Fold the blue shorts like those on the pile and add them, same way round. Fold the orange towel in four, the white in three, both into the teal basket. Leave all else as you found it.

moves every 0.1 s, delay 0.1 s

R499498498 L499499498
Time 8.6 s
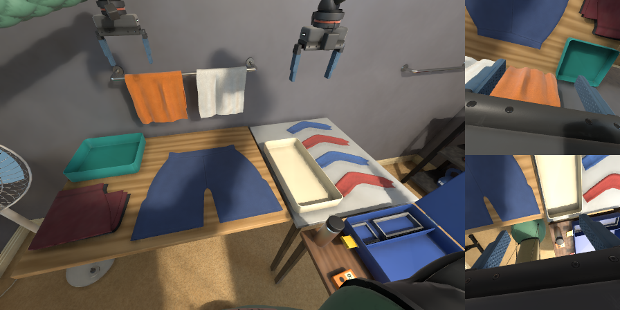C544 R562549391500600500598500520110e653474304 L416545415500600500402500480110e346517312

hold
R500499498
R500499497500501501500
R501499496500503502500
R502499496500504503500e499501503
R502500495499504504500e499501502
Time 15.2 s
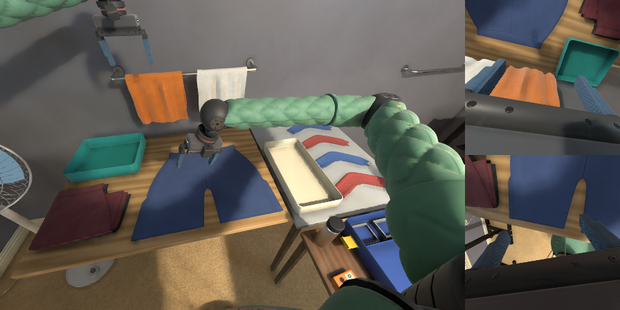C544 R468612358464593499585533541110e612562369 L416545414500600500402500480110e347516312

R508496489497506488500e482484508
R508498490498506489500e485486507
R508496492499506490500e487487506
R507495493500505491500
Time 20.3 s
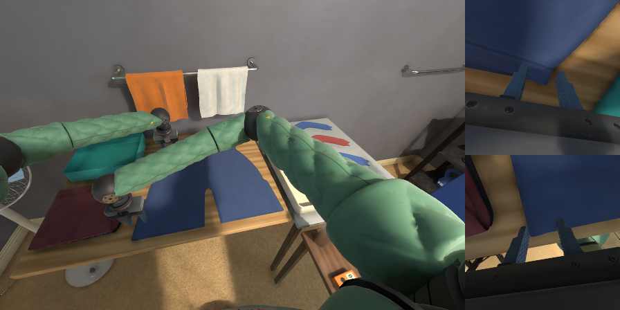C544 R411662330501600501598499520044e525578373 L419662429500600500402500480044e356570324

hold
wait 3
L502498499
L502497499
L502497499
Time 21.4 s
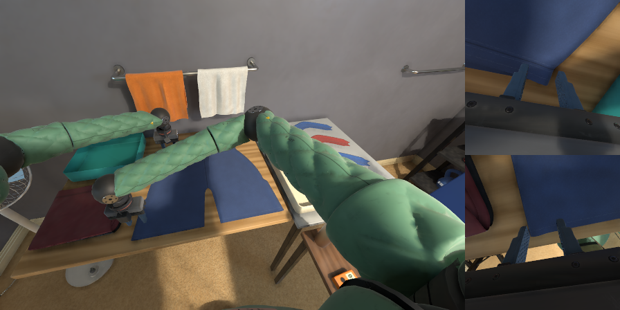C544 R411662330501600501598499520044e525579373 L419662429500600500402500480044e356571324

R502510498 L503510500
R503513498 L503514500
R503515499499499501500 L502515500
R502514499e501510498 L502514501
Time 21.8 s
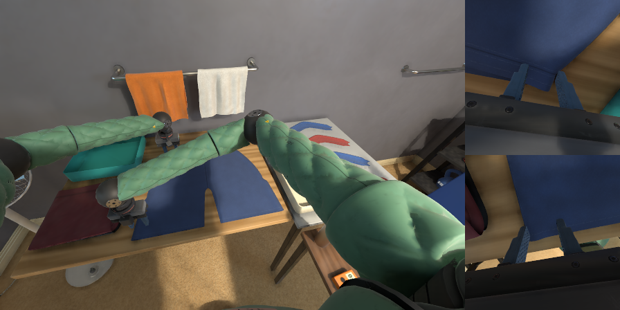C544 R411668330500600500598500520044e526583372 L419668429500600500402500480044e358574325

R502511498 L503511501
R502507498 L503508500
hold
hold
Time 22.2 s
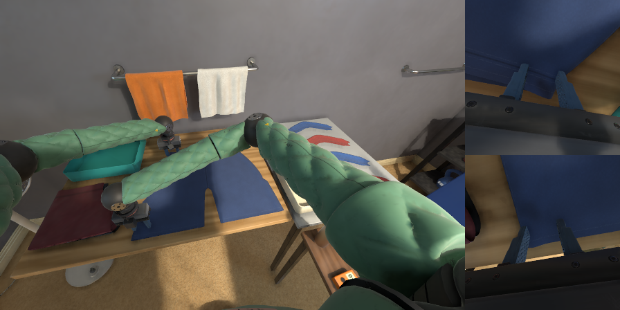C544 R412672330500600500598500521044e526584371 L420672430500600500402500480044e359576325

hold
hold
R501499499 L501499499
R501500499 L501500499
R501501499 L501501499
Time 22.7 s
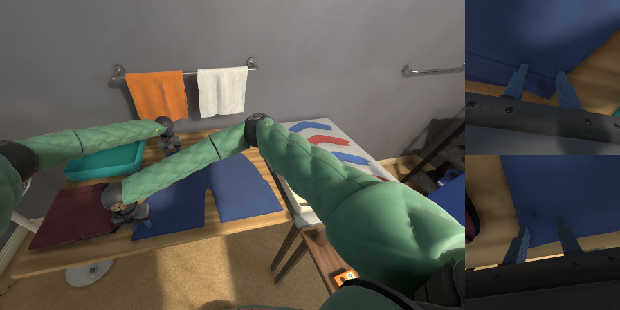C544 R412672330500600500598500521044e526584371 L420673430500600500402500480044e359576325

R501501500 L501501499
R501501500 L501501499
R501501499 L501501499
R501501499 L500501499
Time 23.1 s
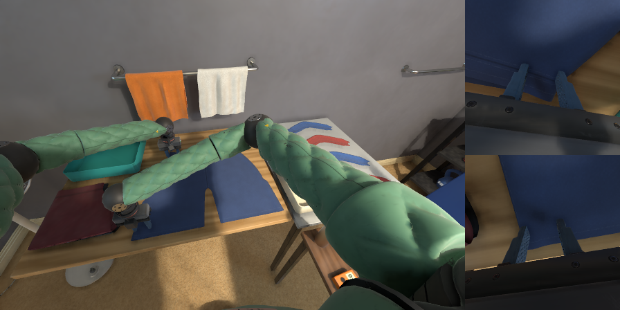C544 R412674330500600500598500521044e526585371 L420674430500600500402500480044e360577325

R500501499 L500501500
R500501499 L501501500
R501501499 L502501499
R502501499 L501501499
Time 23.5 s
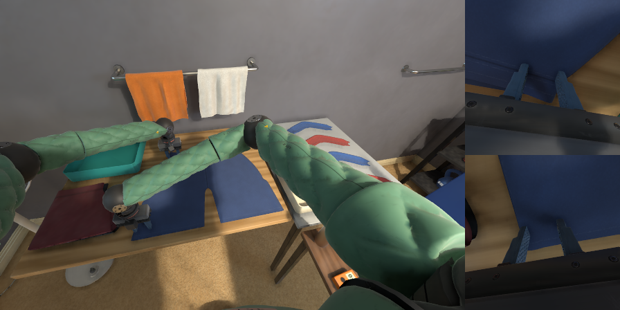C544 R411675330500600500598500521044e526586371 L420675430500600500402500480044e360578325

L501500499
R501499499
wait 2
R501499500 L501500499
R501500500
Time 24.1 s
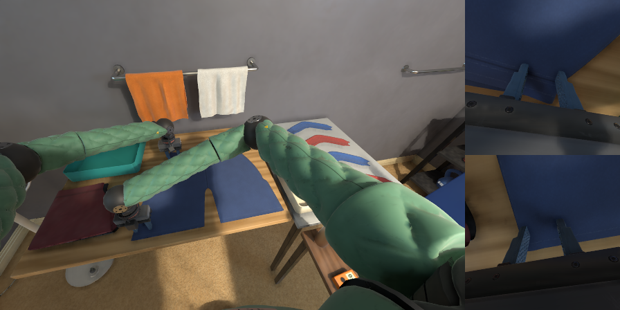C544 R412675330500600500598500521044e526586371 L420676430500600500402500480044e360578326

R501501499 L501501499
R501502499
R501502499
hold
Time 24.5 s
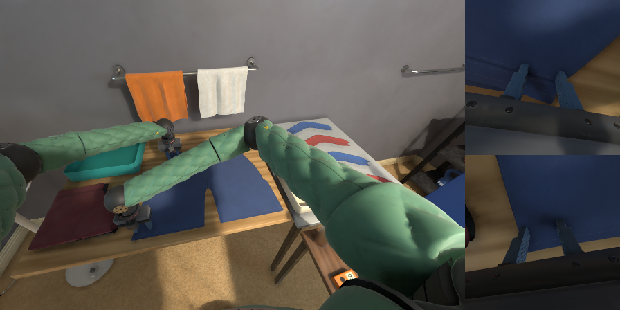C544 R411676330500600500598500520044e525587371 L420676430500600500402500480044e360578326

hold
hold
L501502499
R501501499
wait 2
R501501499500500500494 L501501499500500501494
hold
L501501498500500500494
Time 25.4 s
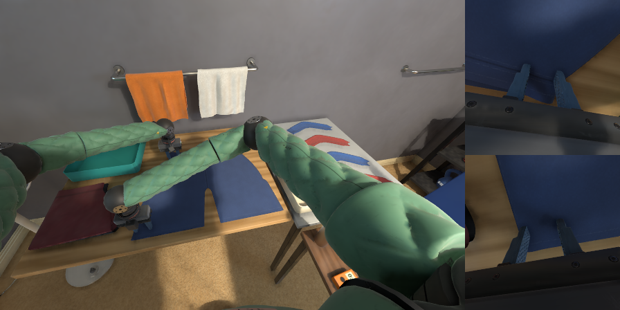C544 R411676330500600500598500520038e525587371 L420676430500600500402500480038e360578326

R501501499500500501494
L501501499500500500494
R501501499500500500494
L500502499500500501494
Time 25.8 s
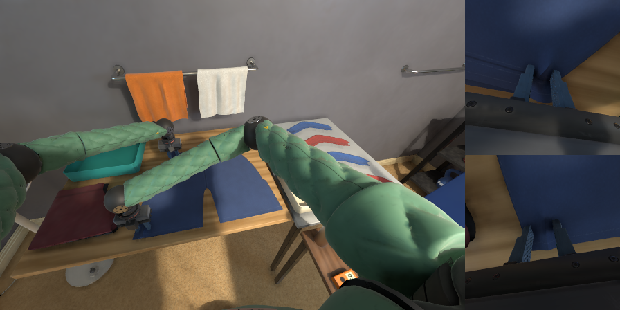C544 R411676330500600500598500520027e525587371 L420676430500600500402500480028e360578326

R501501499500500500494 L500501499
L501501499499500500494
R501501498500500500494
L501502499500500500494
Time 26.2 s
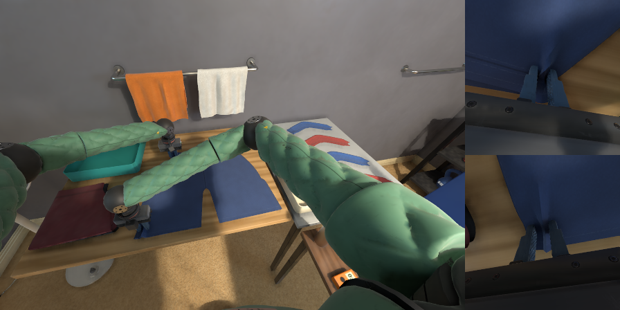C544 R411676330500600500598500520016e525586371 L420676430500600500402500480017e360578326

R501501498500500501494
L500501498500500501496
R501501498499500500497
L501502499500500500497
